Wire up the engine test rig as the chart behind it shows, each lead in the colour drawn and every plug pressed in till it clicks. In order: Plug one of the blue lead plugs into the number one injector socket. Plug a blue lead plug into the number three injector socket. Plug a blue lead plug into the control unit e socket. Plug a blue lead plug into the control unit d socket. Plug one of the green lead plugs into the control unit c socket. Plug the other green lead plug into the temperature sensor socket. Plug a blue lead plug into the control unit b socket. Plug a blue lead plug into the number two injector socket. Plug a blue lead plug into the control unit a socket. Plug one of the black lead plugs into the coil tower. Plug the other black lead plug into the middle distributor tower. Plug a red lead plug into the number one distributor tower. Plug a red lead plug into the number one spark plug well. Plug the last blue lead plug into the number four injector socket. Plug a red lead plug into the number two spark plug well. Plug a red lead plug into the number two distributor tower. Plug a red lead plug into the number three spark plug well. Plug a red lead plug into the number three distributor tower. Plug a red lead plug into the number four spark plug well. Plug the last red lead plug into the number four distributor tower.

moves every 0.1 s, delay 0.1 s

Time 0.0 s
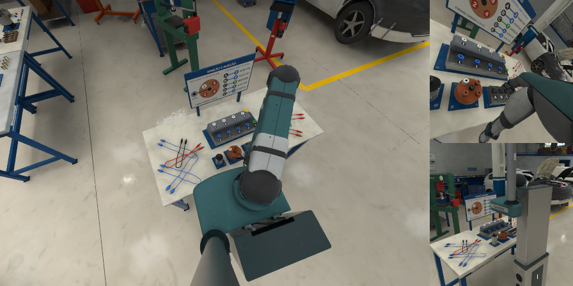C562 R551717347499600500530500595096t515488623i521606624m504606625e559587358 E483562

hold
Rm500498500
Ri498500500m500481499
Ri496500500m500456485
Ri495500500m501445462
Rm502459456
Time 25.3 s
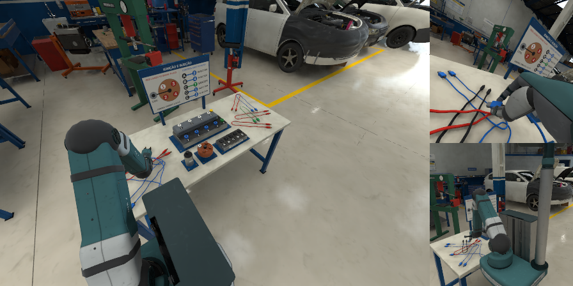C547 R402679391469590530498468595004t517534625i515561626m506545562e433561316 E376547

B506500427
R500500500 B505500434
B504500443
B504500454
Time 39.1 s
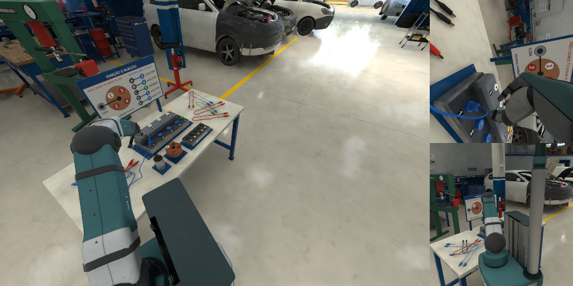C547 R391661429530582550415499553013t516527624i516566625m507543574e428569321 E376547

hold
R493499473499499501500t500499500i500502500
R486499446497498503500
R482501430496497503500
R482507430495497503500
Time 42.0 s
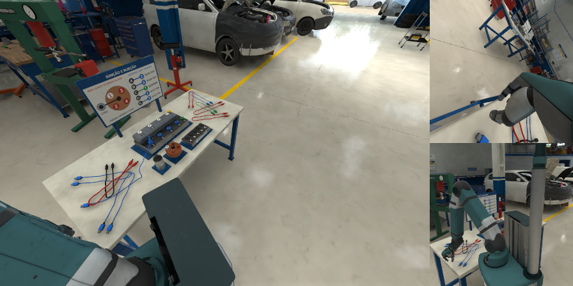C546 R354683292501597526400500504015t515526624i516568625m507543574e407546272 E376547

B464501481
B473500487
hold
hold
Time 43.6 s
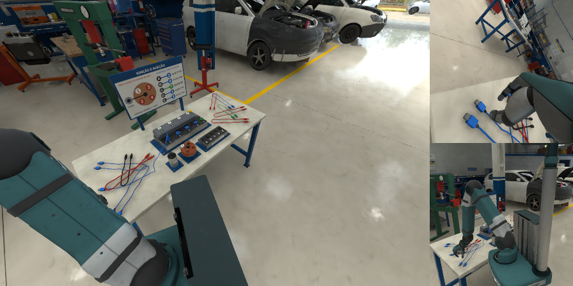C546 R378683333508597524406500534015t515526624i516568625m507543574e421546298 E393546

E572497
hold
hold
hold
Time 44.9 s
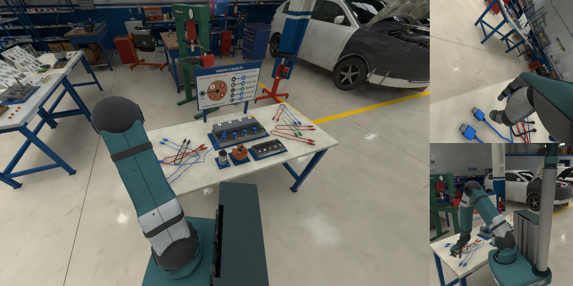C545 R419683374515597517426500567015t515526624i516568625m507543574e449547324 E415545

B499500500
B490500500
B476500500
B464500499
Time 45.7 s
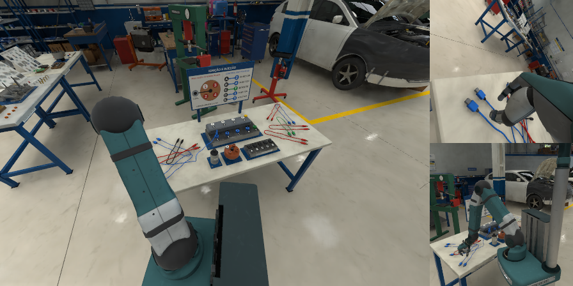C545 R418683374515597517426499567015t515526624i516568625m507543574e449547324 E415545

hold
hold
R501499500
hold
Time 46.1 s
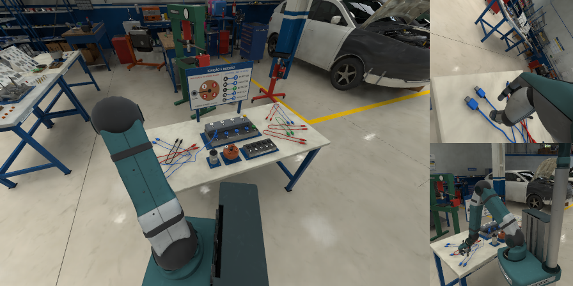C545 R419683374515597517426499567015t515526624i516568625m507543574e449547324 E415545

hold
hold
hold
R489511502499500501500
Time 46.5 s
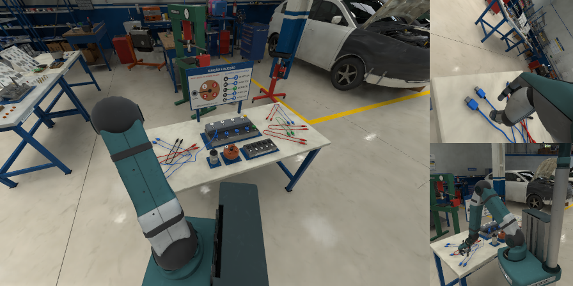C545 R419683374515597517426500567015t515526624i516568625m507543574e449547324 E415545

R479522505498499502500
R476528506497499501500
R480525504498500501500
R487521502499500502500
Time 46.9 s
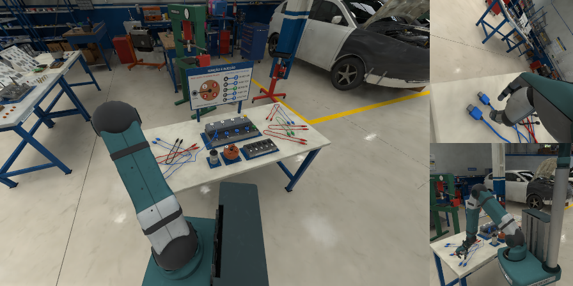C545 R411691375514598514425501566015t515526624i516568625m507543574e442556330 E415545

R492518500
R497515500
R499511500500500500500
R500509500
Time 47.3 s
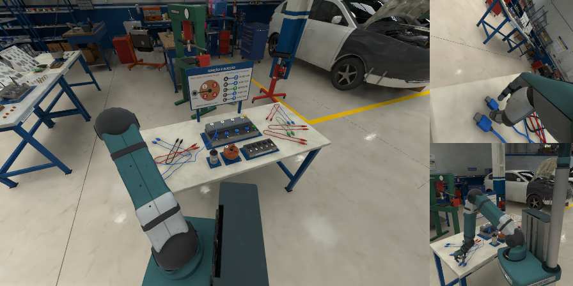C545 R409698376512598514425500566015t515526624i516568625m507543574e439560333 E415545

R500508500
hold
Rt500501500
Rt500505499i500496499m500500499
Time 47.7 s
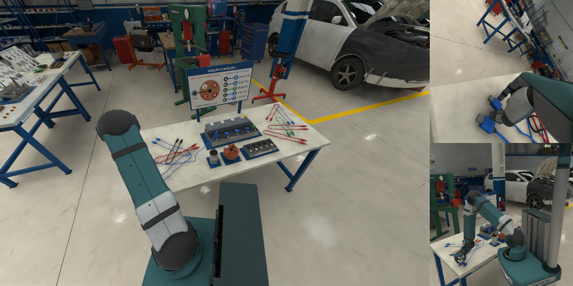C545 R408700376512598514425500566015t515526624i516568625m507543574e438562335 E415545

Rt501510498i501491498m500500497
Rt501513497i501489497
Rt501510498i501493498m500500497
R500501500t501506499i500497499m500500497
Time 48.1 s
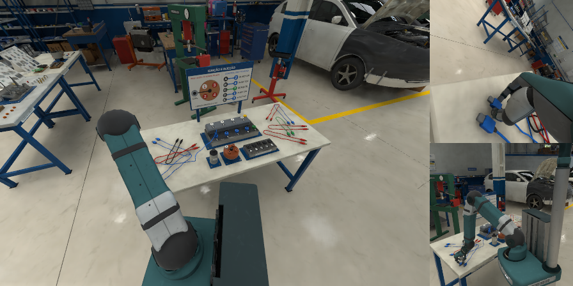C545 R408700376512598514425500566006t515532623i516561623m507543571e438562335 E415545

R500500500i500497500m500500497
Ri500496500m500500497
R500499500t501506499i501494499m500500497
Ri501495499m500500497
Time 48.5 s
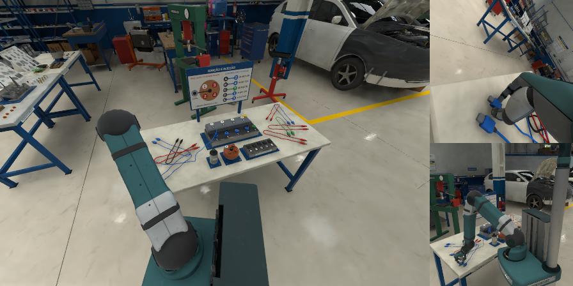C545 R409700376512598514425500566005t515532623i516561624m507544567e438562335 E415545

Rt500504499m500500497
R500500500499501501500t500501500i500499500m500501498
R500500501497506503500
R501500501494512506500i500498500m500500501
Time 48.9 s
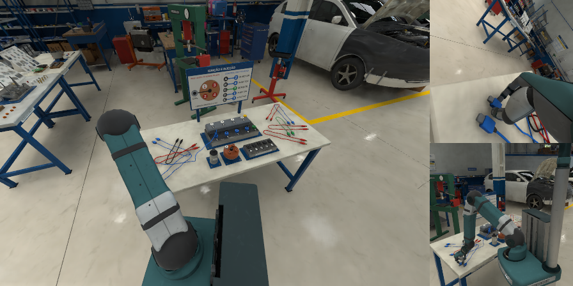C545 R409700376512598513426500567006t515532624i516562625m507544564e438562335 E415545

R502499502493515508500t500503500m500500502
R502499502493516509500
R502500501493516509500i500497499
R502500501494516509500t500504499i500496499
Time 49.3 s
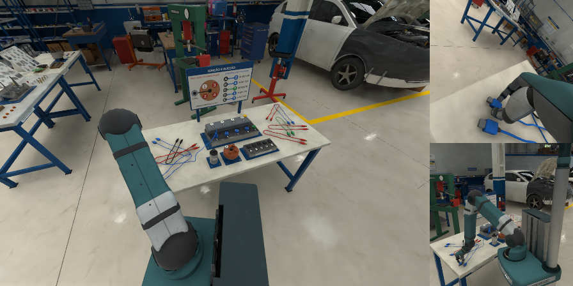C545 R409700376500600501444500583006t515532624i516562625m507544566e440562335 E415545

R502500501494516510500m500500501
R502500501495516510500
R503501500496516510500t501503499
R503501500496515511500
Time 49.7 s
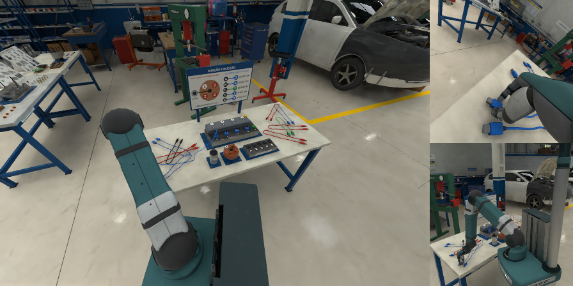C545 R409700376486599495465500594006t514532624i516562625m507544567e441563336 E415545

R503501500496515511500
R502501500497515512500
R503501500498515513500
R503501500498515513500
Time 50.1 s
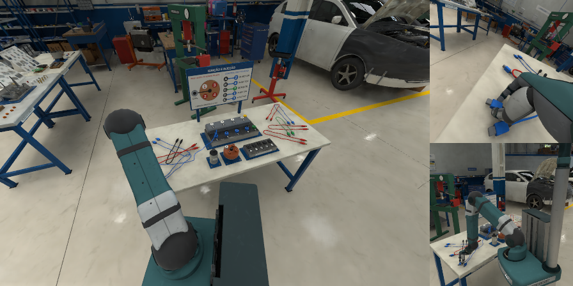C545 R409700376468595496486500599006t515532624i516562625m507544567e441564338 E415545

R503501500499514513500
R503502499500513514500
R503502498500513515500
R502503498501512515500t501505499i501494498m500500499
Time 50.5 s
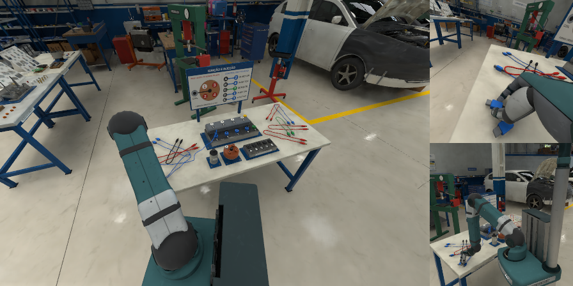C545 R410700376450587503505500600006t515532624i516562625m507544567e440568341 E415545

R502503499502511516500t501506499i501493498
R502503498502511516500t501505499i501494498
R502504499503510517500t501506499m500500499
R502505499504509517500i501492498m500500498
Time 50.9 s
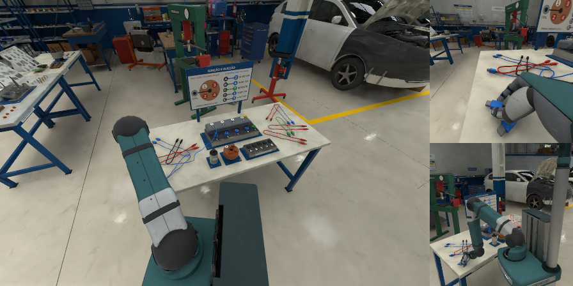C545 R410700376435575512519500598005t515533624i516561625m507544566e439574344 E415545

R502505499505508517500t500508498
R502505499505507516500t499509497i501491497m499501498
R501504499503504511500
Ri501490497
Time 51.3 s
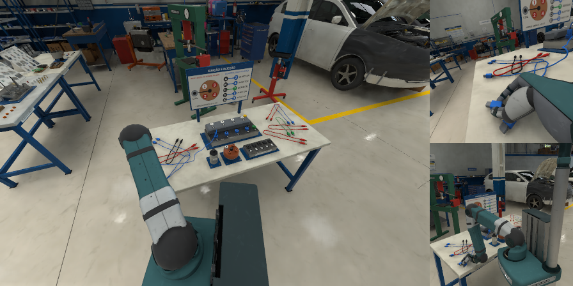C545 R410701376422557524530500596005t516533624i516561625m506545563e436585349 E415545

hold
hold
hold
Rt500516495i503484494
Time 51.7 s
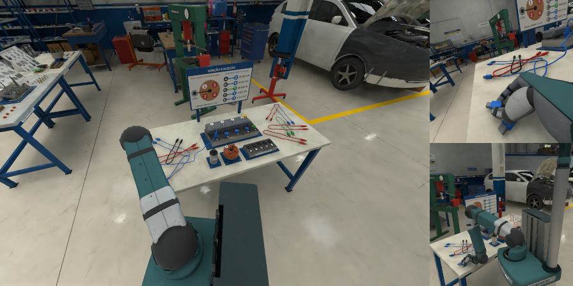C545 R410701376421556525530500595005t516533624i516561625m506545563e436588349 E415545

Rt501525491i505476490
R500500501t501525490i505476489
R500498501t501525490
R500495500t501525490
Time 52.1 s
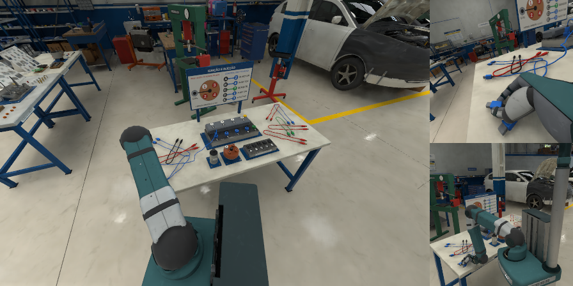C545 R410701376421556525530500595004t515533624i516560624m506545563e436588349 E415545

R500490500t500518494i503482493
R500484500500500500500t500511497i502489497m500500499
R500478500
R500473500
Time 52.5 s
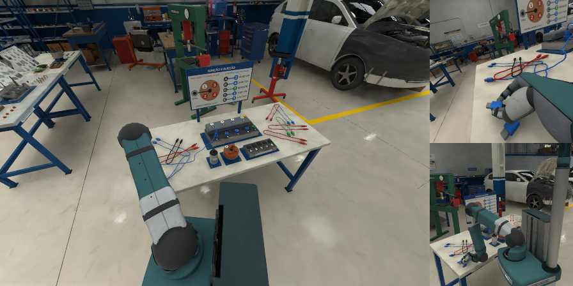C545 R410696376421556525530500595005t513533624i516560625m506545563e437583348 E415545

R500471500i502489496
R500481500
hold
hold
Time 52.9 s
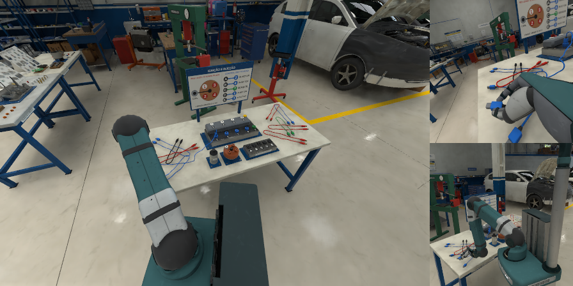C545 R410687376421556525530500595005t513532624i516560625m506545562e439573344 E415545

R499500500
Rt503512497
hold
hold
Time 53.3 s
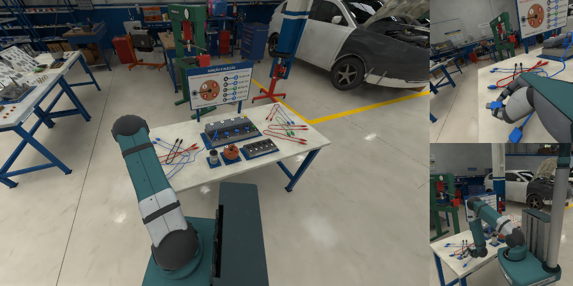C545 R410687376421556525530500595005t513532624i516560625m506545562e439572343 E415545

hold
hold
hold
hold
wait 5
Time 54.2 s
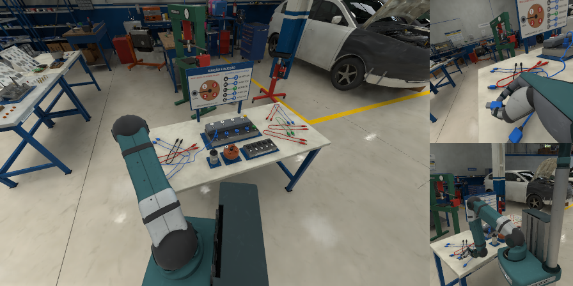C545 R410687376421556525530500595005t514532624i516560625m506545562e439572343 E415545

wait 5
Rt503512496i501490497
hold
hold
hold
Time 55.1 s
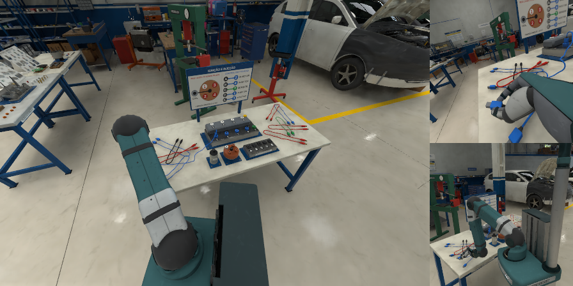C545 R410687376421556525530500595005t515533624i516561625m506545562e439572343 E415545

hold
hold
hold
hold
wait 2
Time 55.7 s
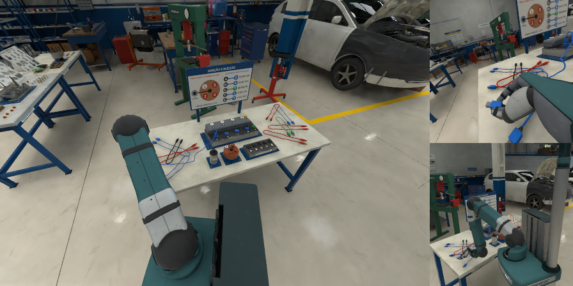C545 R410687376421556525530500595005t515533624i516561625m506545562e439572343 E415545

R514494519503502493500
R528488538506503487500
R537485548507504484500t501512496i502487495m500500501
R539485546507504483500t501515495i503484494
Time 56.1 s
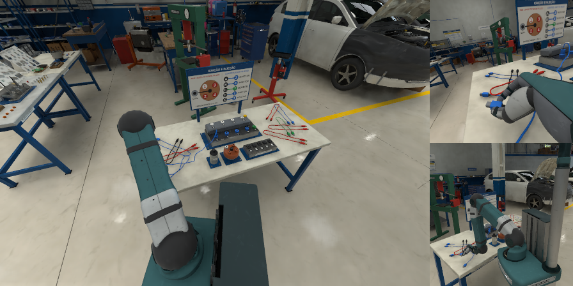C545 R417684385429563530532491594005t516533624i516561625m506545562e445569344 E415545

R543485541506503482500t501518494i503482493
R549485536505503482500t501521493i503480492
R554484529505503481500t502523491i504478490
R556484524504503480500t502525490i505476489
